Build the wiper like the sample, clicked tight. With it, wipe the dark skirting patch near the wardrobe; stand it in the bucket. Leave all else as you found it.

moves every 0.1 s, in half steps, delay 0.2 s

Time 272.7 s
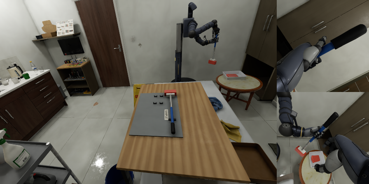C531 R763605738507599507572490568042t515508624i515585625m507543574r490540566l479539560e674581699 L796620760548474416414505449000t565403578i522461560m505461553r488462548l472462558e764636863

B561499496
B558499497
B555500499
B552500500
B549500498
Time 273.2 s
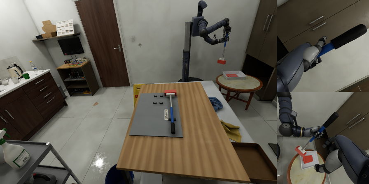C531 R794605729507599507573490567042t515508624i515585625m507543574r490540566l479539560e703581691 L827620750547474416413505450000t565403578i522461560m505461553r488462548l472462558e796636854

B545500498
B541500498
B537500498
B533500498
B529500499
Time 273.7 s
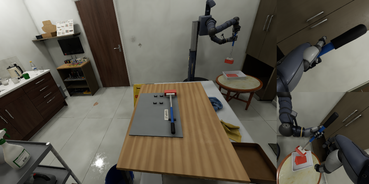C531 R818605723507599507574490567042t515508624i515585625m507543574r490540566l479539560e725581686 L851620744546474415413505451000t565403578i522461560m505461553r488462548l472462558e819636848

B525500499
B520500499
B516500499
B511500499
B507500499
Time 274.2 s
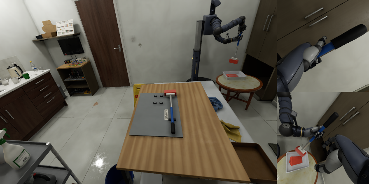C531 R831605719507599507574490567042t515508624i515585625m507543574r490540566l479539560e737581683 L864620740546474415413505451000t565403578i522461560m505461553r488462548l472462558e831636845

B503500500
B501500505
B499500513
B499500522
B500500531
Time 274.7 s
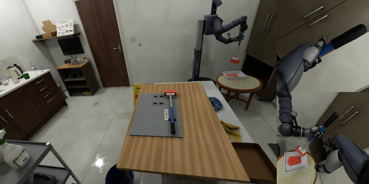C531 R833605719508599507573490567042t515508624i515585625m507543574r490540566l479539560e741582682 L867620740547474415413506451000t565403578i522461560m505461553r488462548l472462558e832636845

R503500503 L503500503 B501500540
L503500503 B500500548
B500500555
L499498503 B500500561
R499498503 B500500566
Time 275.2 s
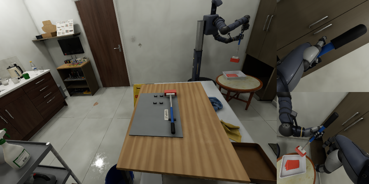C531 R847605729506599508563490577042t515508624i515585625m507543574r490540566l479539560e762581679 L877620755558474423421505439000t565403578i522461560m505461553r488462548l472462558e827636855

B500500571
B500500576
B500500580
B500500582
L499498503 B500500583
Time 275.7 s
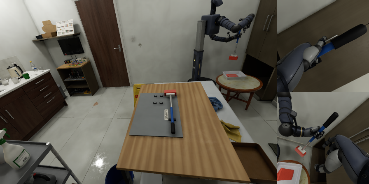C531 R866605753504599509541490591042t515508624i515585625m507543574r490540566l479539560e799581683 L888620786576474441440505420000t565403578i522461560m505461553r488462548l472462558e814636870

B500500583
B500500583
B500500582
B500500580
B500500576
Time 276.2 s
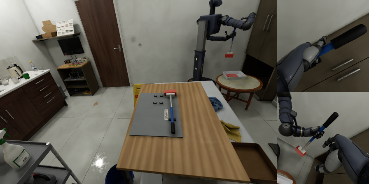C531 R881605787501599510512490599042t515508624i515585625m507543574r490540566l479539560e838581699 L892620825590474467467505406000t565403578i522461560m505461553r488462548l472462558e795636882

B500500571
B500500566
B500500560
B500500554
L499498498 B500500546
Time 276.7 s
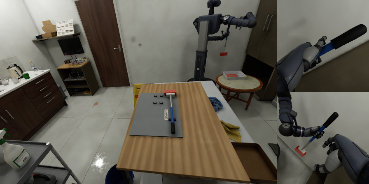C531 R884605818498599510485490598042t515508624i515585625m507543574r490540566l479539560e866581722 L885620858596474492493506400000t565403578i522461560m505461553r488462548l472462558e777636887

B500500538
B500500530
R499500496 L501500497 B500500522
L501500497 B500500513
L500498496
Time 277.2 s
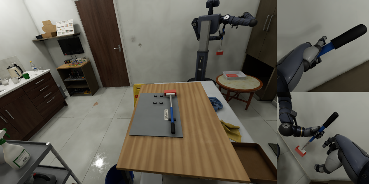C531 R883605836497599510470490595042t515508624i515585625m507543574r490540566l479539560e877581736 L877620875596474506508506400000t565403578i522461560m505461553r488462548l472462558e768636888

hold
hold
hold
hold
hold
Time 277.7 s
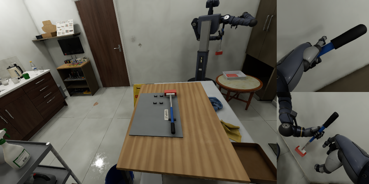C531 R882605837497599510469490594042t515508624i515585625m507543574r490540566l479539560e878581737 L877620876596474508509506401000t565403578i522461560m505461553r488462548l472462558e767636888

R500502500 L500500500
R500506500e500508500 L500506500e500508500
R500514500e500514500 L500514500e500516500
R498520501e500522500 L500520500e500522500
R498526501e500528500 L498524501e500526500
R498532501e500534500 L498532501e500534500
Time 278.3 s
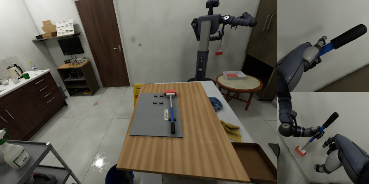C531 R882607837497599510469490595042t515508624i515585625m507543574r490540566l479539560e878584737 L877622876596474508509506401000t565403578i522461560m505461553r488462548l472462558e767639888

R500538500e500538500 L500538500e500540500
R500544500e499542498 L500544500e500542500
R500550500e497544499 L499548498e499542498
R499550498e497544499 L499550498e499542498
R499546498e497544499 L500546500e499542498
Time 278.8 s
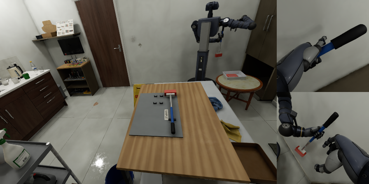C531 R882618837497599510469490595042t515508624i515585625m507543574r490540566l479539560e877595737 L877633876596474508509506401000t565403578i522461560m505461553r488462548l472462558e767649887

R498540501e500542500 L500540500e500542500
R498538501e501540502 L498538501e501542502
R500538500e500540500 L498538501e501542502
R500542500e500542500 L500540500e500542500
R500542500e500542500 L500542500e500542500
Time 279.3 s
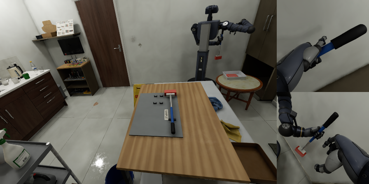C531 R882630837497599510469490595042t515508624i515585625m507543574r490540566l479539560e877606736 L876645876596474508509505401000t565403578i522461560m505461553r488462548l472462558e767660887

R500540500e500542500 L500540500e500542500
R498540501e500542500 L500540500e500542500
R498540501e500542500 L500538500e500542500
R500542500e500542500 L500542500e500542500
R500542500e500542500 L500542500e500542500
